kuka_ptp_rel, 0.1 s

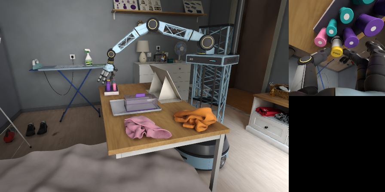R joints 47 68 5 59 -18 41 -48, 704 -676 870, 7 -24 -97, 97 26 1, 32, tips 0 -30 175, 30 95 176, 0 26 177, -30 102 174. Torso joints 592. Base. Camera 1487 837 1223, -61 -73 -30, -77 64 0

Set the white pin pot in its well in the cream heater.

PTP_REL {A1 0.01, A2 0.31, A3 -0.03, A4 -0.15, A5 -0.01, A6 -0.17, A7 0.00}
GRIP(17.6)
